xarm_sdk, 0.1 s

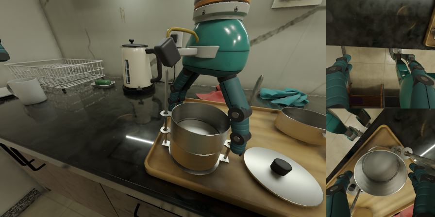R 376 14 945, 0 -1 -100, 65 76 -1, 126, tips 0 -73 145, 12 72 146, -12 72 147. L 275 343 1065, 0 0 -100, 0 -100 0, 126, tips 0 75 145, 12 -74 147, -12 -74 147. Base. Head 18 30. Camera 194 27 1068, 82 26 -50, 30 -95 0
right.set_servo_cartesian([376.3, 13.9, 945.4, -179.6, 0.5, 139.2])
right.set_gripper_position(850)
right.move_thumb(0.0, -73.5, 145.0)
right.move_index(11.5, 71.8, 146.5)
right.move_middle(-11.5, 72.1, 146.6)
left.set_servo_cartesian([274.9, 343.2, 1065.0, -180.0, 0.0, 0.1])
left.set_gripper_position(850)
left.move_thumb(0.0, 75.2, 145.4)
left.move_index(11.5, -74.1, 146.5)
left.move_middle(-11.5, -74.1, 146.5)
base.move(0.0, 0.0, 0.0)
head.move(17.7, 30.2)

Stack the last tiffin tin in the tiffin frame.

right.set_servo_cartesian([376.3, 13.9, 962.1, -179.6, 0.5, 139.3])
right.move_thumb(0.0, -73.7, 145.1)
right.move_index(11.5, 71.7, 146.5)
right.move_middle(-11.5, 72.0, 146.7)
left.set_servo_cartesian([274.8, 343.2, 1065.0, -180.0, -0.1, 0.1])
base.move(-0.1, -0.2, 0.0)
